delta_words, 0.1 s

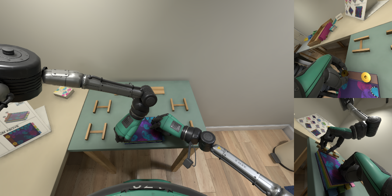R 32 528 264, -55 75 35, -65 -66 38, 0, tips 14 49 121, 23 53 126, 3 53 126, -13 47 122, -27 49 109. L -88 515 223, 0 100 0, 78 0 62, 16, tips 14 -30 125, 24 -62 126, 6 -60 125, -10 -43 56, -22 -42 51. Base. Head 0 48. Camera 564, 0 77 64, 100 0 0

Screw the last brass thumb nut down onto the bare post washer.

R right 1 down 11 tipnear 1 tipright 1t502499501i498491497m501494498r500500500l500500500 L left 1 up 1 cw 2 tipleft 1 close 15t501481494i498510496m500505498r500500500l500500500 B500500500 E499500
